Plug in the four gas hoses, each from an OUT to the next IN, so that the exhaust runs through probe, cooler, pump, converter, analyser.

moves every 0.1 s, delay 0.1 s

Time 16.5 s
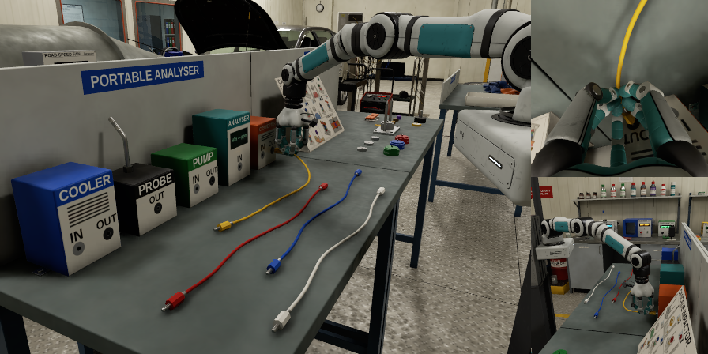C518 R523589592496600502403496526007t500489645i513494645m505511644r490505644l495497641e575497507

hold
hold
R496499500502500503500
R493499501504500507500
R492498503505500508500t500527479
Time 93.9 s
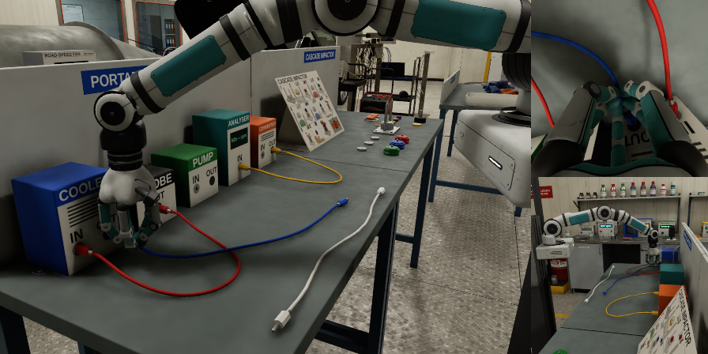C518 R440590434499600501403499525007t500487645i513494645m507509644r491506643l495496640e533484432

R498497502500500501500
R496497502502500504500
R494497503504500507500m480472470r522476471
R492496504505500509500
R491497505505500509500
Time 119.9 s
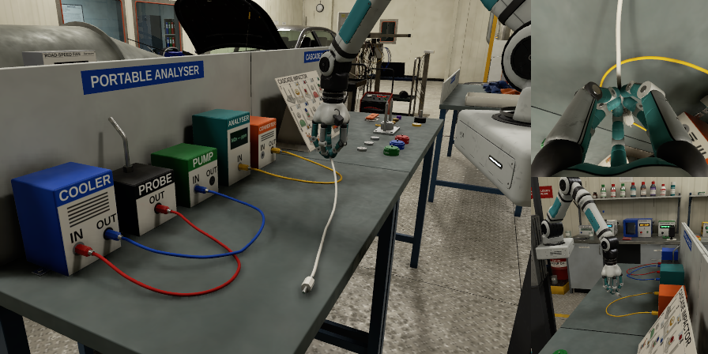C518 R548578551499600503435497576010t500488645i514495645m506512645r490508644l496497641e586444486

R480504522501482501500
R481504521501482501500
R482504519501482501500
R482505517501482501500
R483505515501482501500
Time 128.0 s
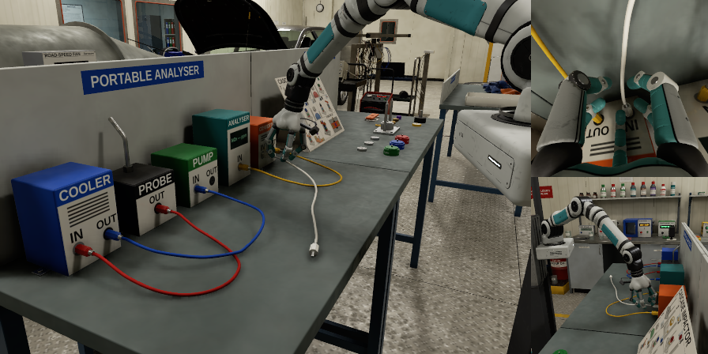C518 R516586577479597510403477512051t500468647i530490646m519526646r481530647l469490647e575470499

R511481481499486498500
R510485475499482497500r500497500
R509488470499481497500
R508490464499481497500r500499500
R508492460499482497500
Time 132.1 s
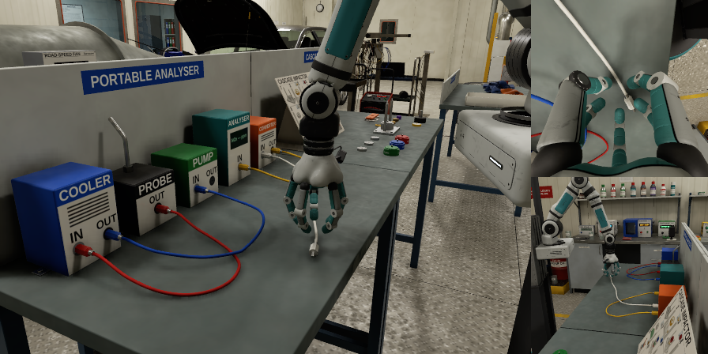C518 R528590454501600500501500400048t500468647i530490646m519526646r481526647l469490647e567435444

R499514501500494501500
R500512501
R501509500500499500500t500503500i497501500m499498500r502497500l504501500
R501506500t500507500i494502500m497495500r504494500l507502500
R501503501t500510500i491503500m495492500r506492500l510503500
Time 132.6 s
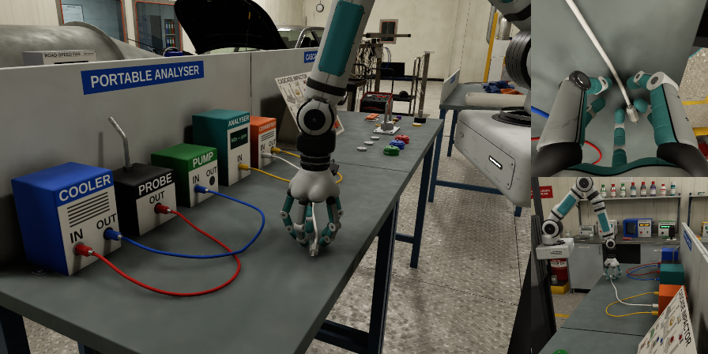C518 R527597454500600500508500400047t500469647i530490646m519526646r482526647l470490647e562439445

R501501501t500511500i489504500m493491500r506491500l511504500
Rt500510500i489504500m493491500r506491500l510503500
Rt500505500i495502500m497496500r503495500l506502500
Rt500503500i496501500m497496500r503496500l504501500
Rt500506497i492502496m495493496r505494496l508503496
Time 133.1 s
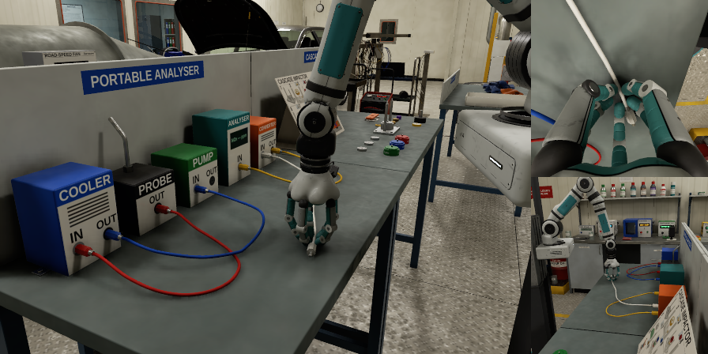C518 R527598454500600500508500400020t500483647i517495647m511516647r489514647l483495647e561439445

Rt500515492i479506488m488483488r512483488l520506488
Rt500521487i472509480m483476481r517477480l526508481
Rt500517489i477508484m487481485r514482485l516506488
Rt500514492i481507487m491485489r512486489l510504493
Rt500511494i484506490m493488492r510489491l507503495
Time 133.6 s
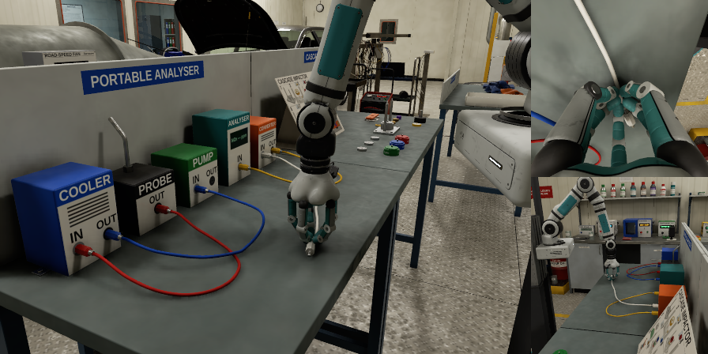C518 R527598454500600500508500400010t500487645i513495645m506512644r491509644l495497641e561439445

Rt500509495i485506491m494489493r509490492l506503496
Rt500508495i487505492m495490494r509492493l504502497
Rt500507496i488504493m496492495r508493495l503502498
Rt500506497i490504494m497493496r507494496l501501499
Rt500505497i491503495r506495496l500501500
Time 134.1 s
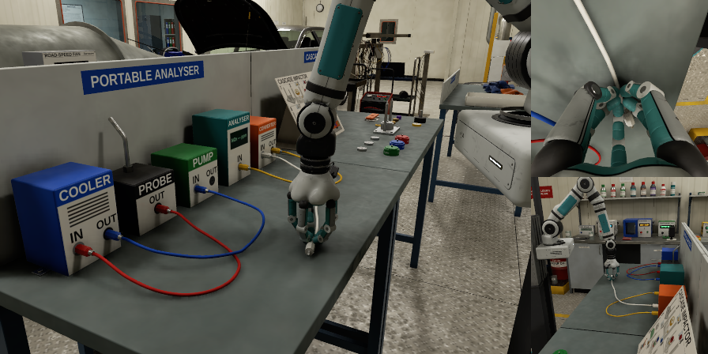C518 R527598454500600500508500400011t500487645i514495646m507512645r491509645l495497641e561439445

Rm497494496r506496496
Rt500504498i492503496m497495497r505497497l499501501
R501498500i493503496l498501501
R500490501
R500479503500502500500t500506497i490503495m496493496r507495496l501501500
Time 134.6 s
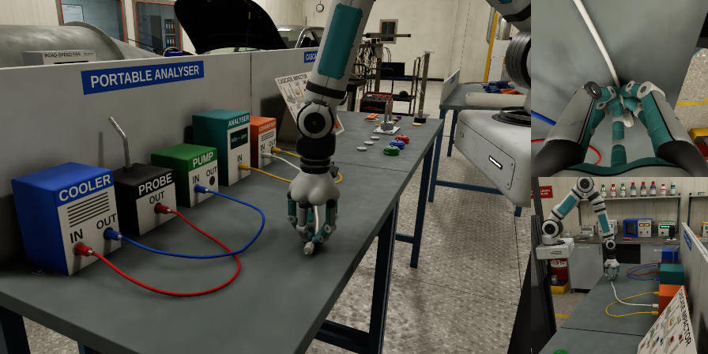C518 R527598454500600500508500400011t500487646i515495646m508512645r490509645l494498642e561439445

R498473508499507500500t500514491i478507485m489483487r514485487l513504491
R495472512499512500500t500524483i466511472m481473475r521476474l524508479
R492476515500516500500t500527479i462512466m479470469r523472468l527509473
R492482517500518500500l526510474
R491486519499518500500
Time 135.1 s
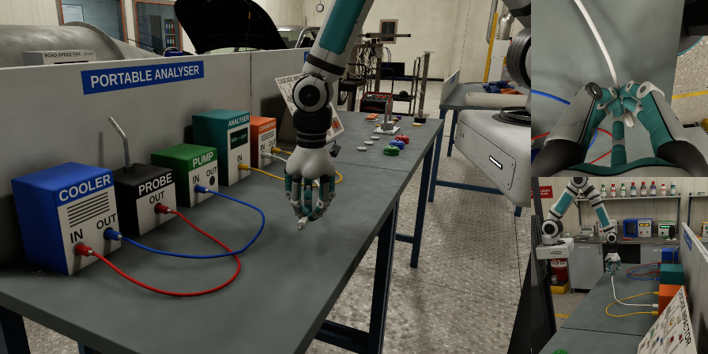C518 R525585458500600500492500400007t500489645i514495646m506511644r491507644l496498641e570432445

R490489521499518500500
R489491522500518500500
R489493522500518501500
R489495522500518501500t500525481
R488497524500518500500
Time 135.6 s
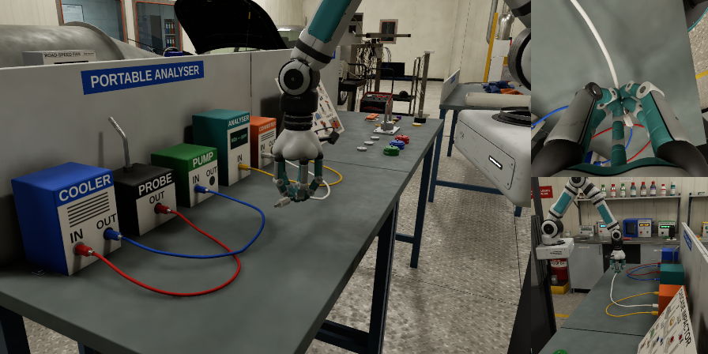C518 R519579469499600499458499409007t500489644i514495645m506511644r491507644l496498641e572432449

R488498524500518500500
R488499524500518501500
R488500523500518501500
R487501523500518501500
R487501522500518500500
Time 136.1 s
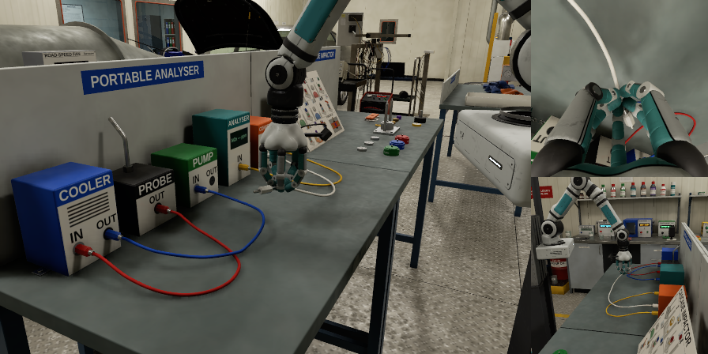C518 R511579482498600499430498429007t500489644i514495645m506511644r491507644l496498641e569436455

R488502522500518500500
R488503521501518501500
R488503520501518501500
R488503519500518501500
R488503518500517501500
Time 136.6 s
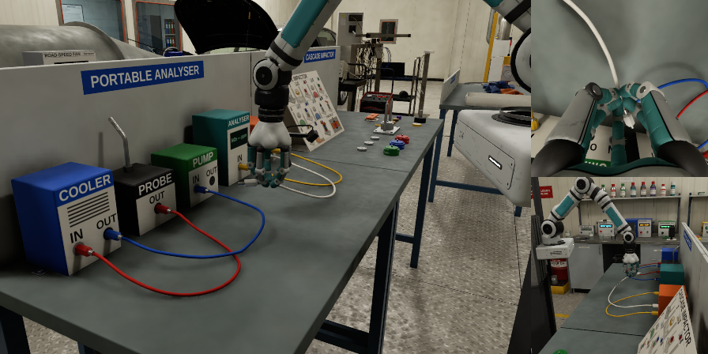C518 R504581494498600500410498457007t500489644i514495645m506511644r491507644l496498641e565442461

R489504517500517501500
R489504516500518501500
R489504514500518501500
R489505512501518500500
R489505511501518500500
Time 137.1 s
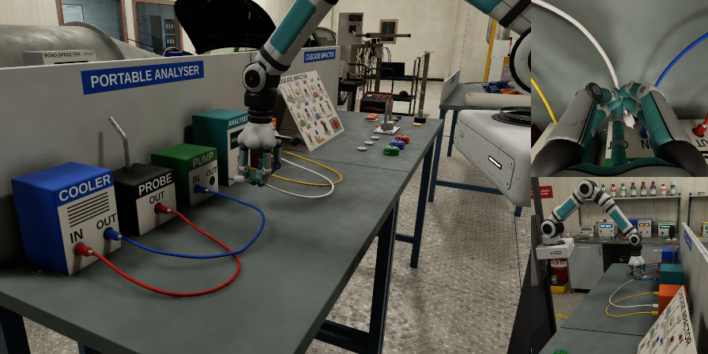C518 R497583503496600500401496490007t500489644i514495645m506511644r491507644l496498641e561448466

R489505510500517501500
R489506509500511501500
R488506509500505501500
R490504506
R494502504
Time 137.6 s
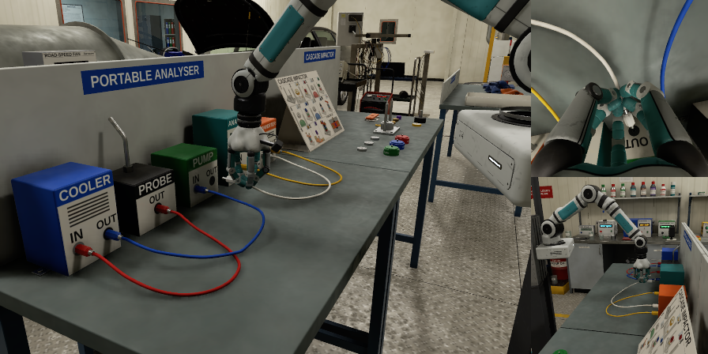C518 R490587509496600502401496515007t500490644i514495645m506511644r491507644l496498641e557455469

R497500502
hold
hold
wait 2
R501499499
hold
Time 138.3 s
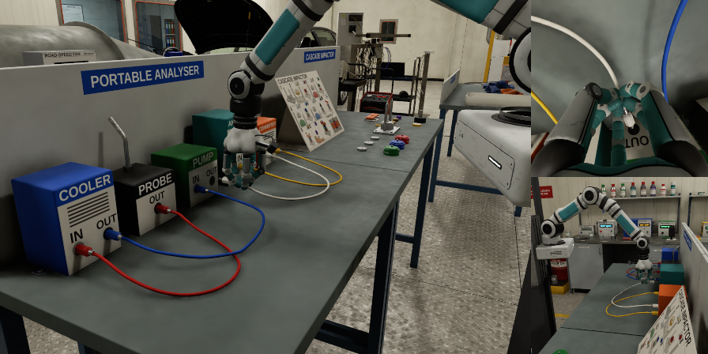C518 R488588510496600502401496515007t500490644i514495645m506511644r491507644l496498641e556457469

R501499499
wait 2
R499500501500501499500
R496500502500501498500
R494501502499502498500
R494501502
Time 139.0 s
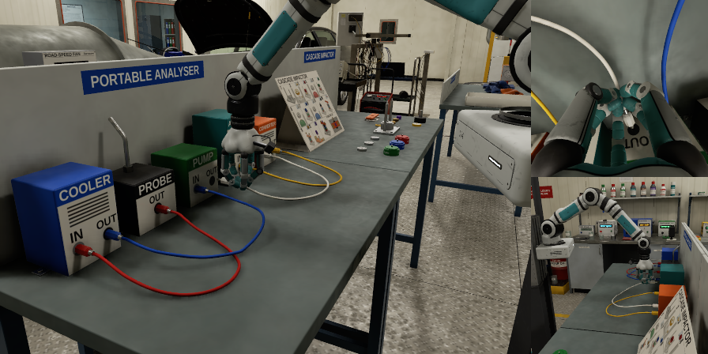C518 R487588510498600501401498516007t500490644i514495645m506511644r491507644l496498641e555458470

R495501503500501499500
R495501503
R496502502
R497502502
R497501502
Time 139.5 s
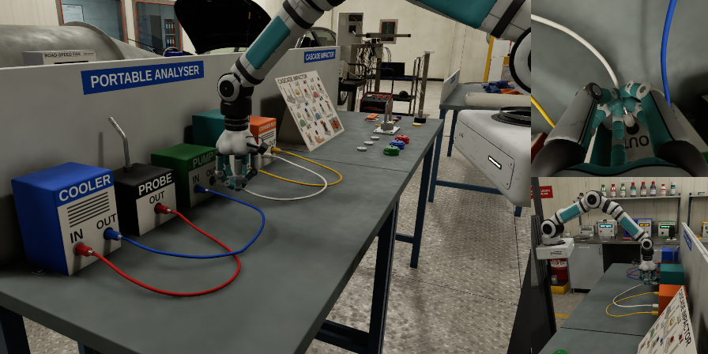C518 R484590512500600501402499517007t500490644i514495645m506511644r491507644l496498641e553462470

R497500502
R497499502
R498499501
R497498502
R497498502
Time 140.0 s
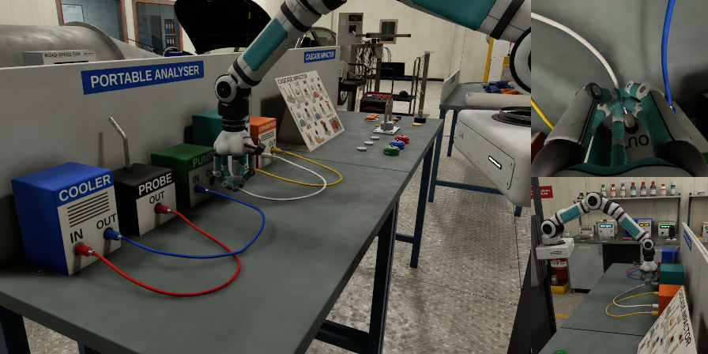C518 R482590513500600501402500517007t500489644i514495645m506511644r491507644l496498641e552464471

hold
R498498501
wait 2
R496497502502500505500
R493496504504500508500
R492495505505500509500
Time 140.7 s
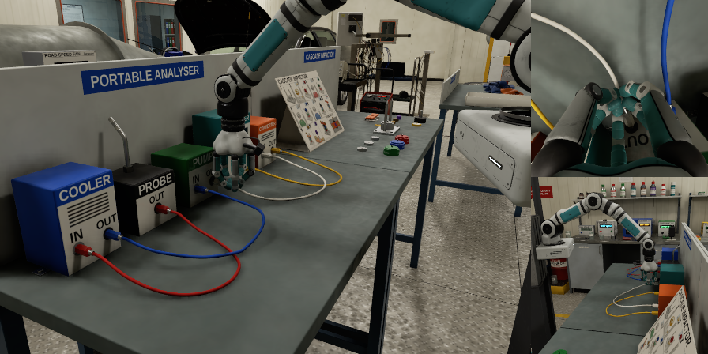C518 R481590513498600502402497517006t500489645i514494646m506510644r491506644l496498641e552464471

R492497504505500510500r523474470
R490497505505500510500
R489497507505500509500t500526480i463514466
R487496508504500507500m480473471
R485495508
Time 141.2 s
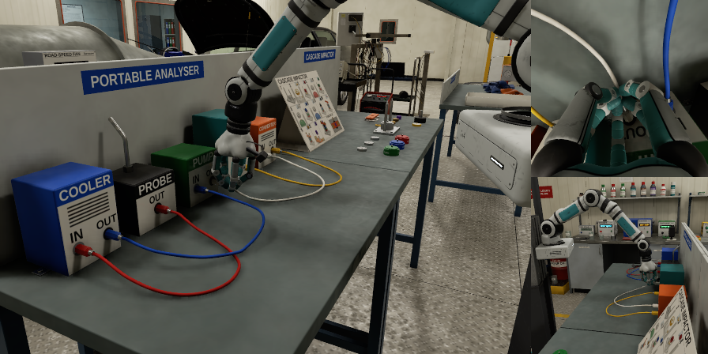C518 R479590514483598509403482517005t500488645i514493646m507508643r492504643l496496641e554460470

R488496506
Rl526513474
R494496504
R498497501
R502497499
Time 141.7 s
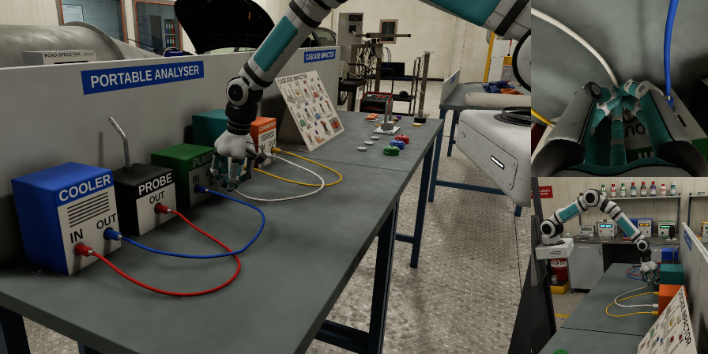C518 R478590515481598511404480517005t500487645i514492646m507507643r492504643l496495641e554460470

R505497498
R504498498t500527479
hold
hold
R502498500t500526480r522476470l526511474
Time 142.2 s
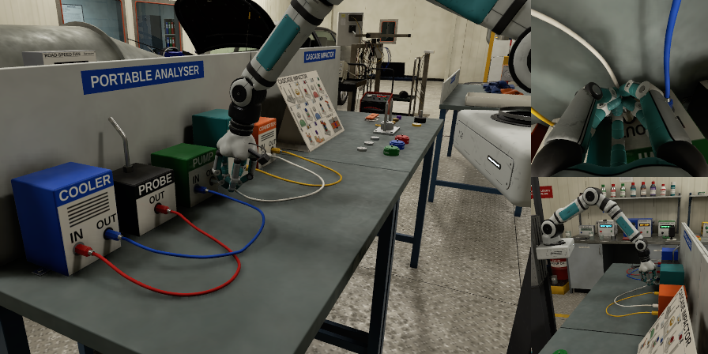C518 R479590514480597511404478516005t500488645i514493646m506508643r492505644l496497641e555458469

Rt500513489i476510480m489484484r514486483l513507487
R502498500t500487499i505501496m506508499r496511499l485497502
Rt500474502i527493501m519526503r483529503l463490506
Rt500466504i531491502m520529504r481532504l458488507
R502499500t500468502i527491502r481531502l469491504
Rt500484500i512496500m507510500r490517500l487496500
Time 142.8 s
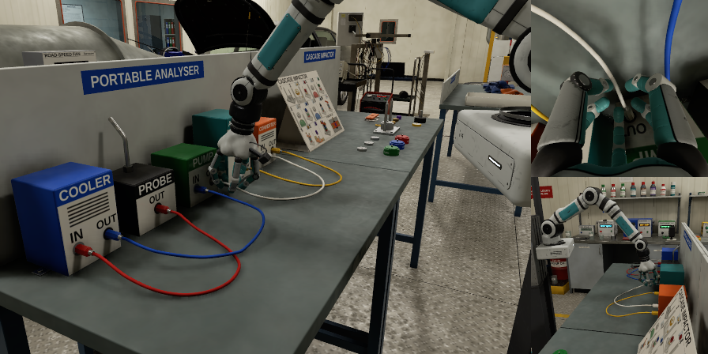C518 R480590514480597511404478516051t500466646i533489646m520528646r480526646l469490646e555457469

Rt500498500i503499500m502502500r496507500l497499500
R500497501
R501497501t500504500
R502496501r500502500
R503493501i499500500
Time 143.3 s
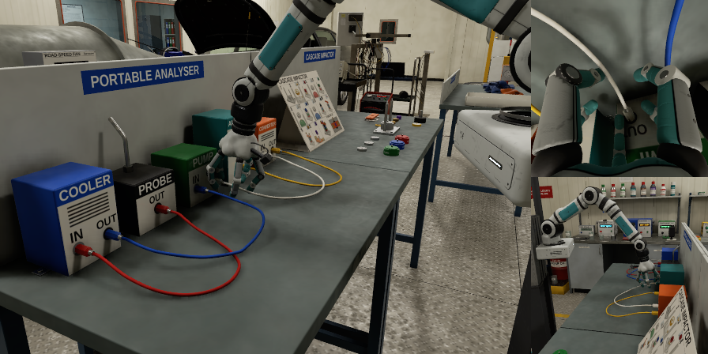C518 R481590514480597511404478516077t500453647i544486647m527537647r472538646l456486646e556457469

R507486498499500499500r500501501
R512478494498500497500r500500501
R521470489497499494500r501498500
R529465485496499492500r501497500
R535466481495500491500
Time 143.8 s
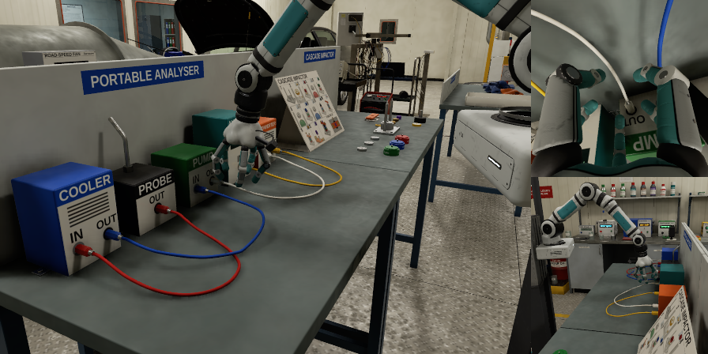C518 R486581512484598509403483516077t500454646i543486647m527537647r472539647l457486646e560450467

R538468479495500491500
R538472478496500492500
R536476479496500493500
R529482483
R521488489499500498500
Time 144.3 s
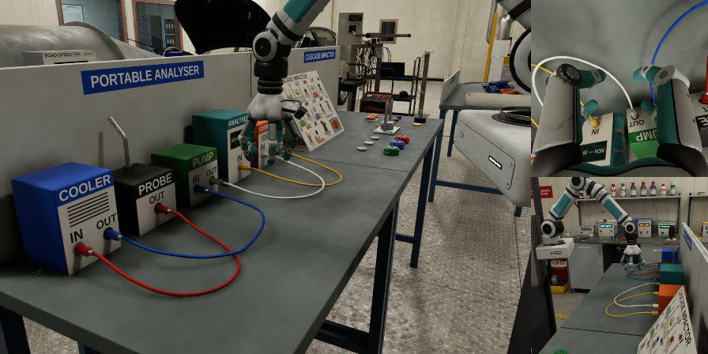C518 R506565501498600501401498517075t500454646i543486647m527537647r473537647l457486646e573435459

R511494495
hold
R501499500
hold
hold
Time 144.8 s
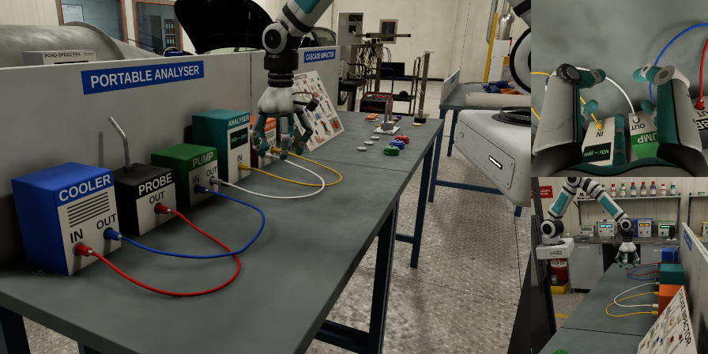C518 R511562498500600500401500517075t500454646i543486647m527537647r473537647l457486646e576432457

hold
hold
hold
hold
hold
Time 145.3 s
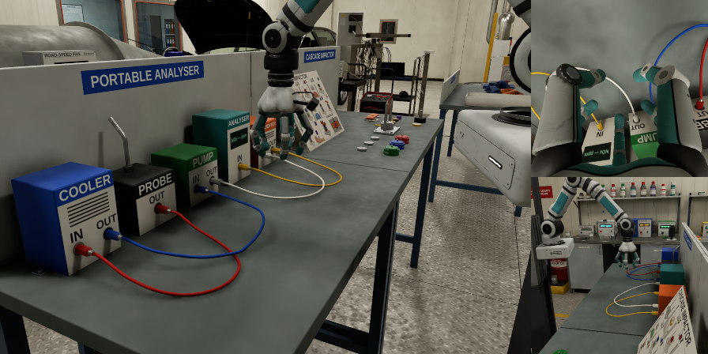C518 R511561498500600500401500517075t500454646i543486647m527537647r473537647l457486646e577432457

hold
hold
hold
hold
hold
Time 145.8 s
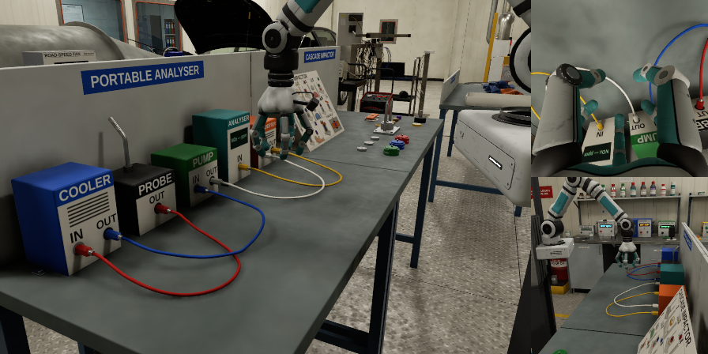C518 R511561498500600500401500517075t500454646i543486647m527537647r473537647l457486646e577432457

done
